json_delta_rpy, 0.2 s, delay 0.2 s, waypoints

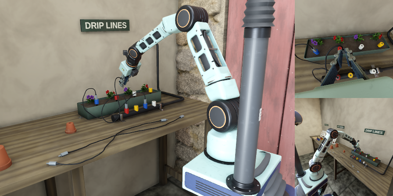R 729 -175 187, 68 -25 -69, -12 -96 23, 13. Base. Camera -280 740 471, 65 -71 -27, -75 -67 -2

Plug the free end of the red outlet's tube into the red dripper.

{"arm": {"position": {"x": 46.5, "y": 2.5, "z": -27.5}, "rotation": {"roll": 11.9, "pitch": -4.0, "yaw": -5.4}, "grip": 0.00}, "base": {"forward": 0.1, "left": -0.5, "turn_left": 0.0}}
